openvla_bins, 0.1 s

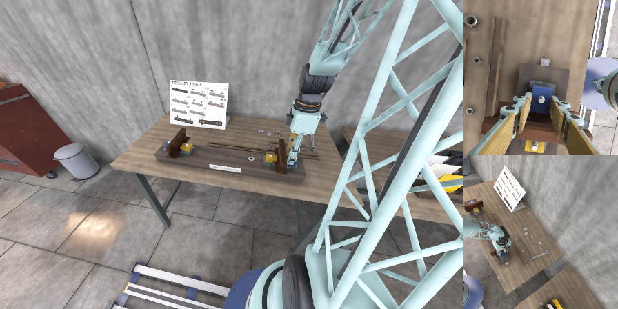R 273 10 722, 0 75 66, -19 65 -73, 39. Base. Head -20 42. Camera 597, 0 -75 -66

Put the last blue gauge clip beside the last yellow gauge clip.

128 129 129 128 128 128 74 128 128 128 128 128
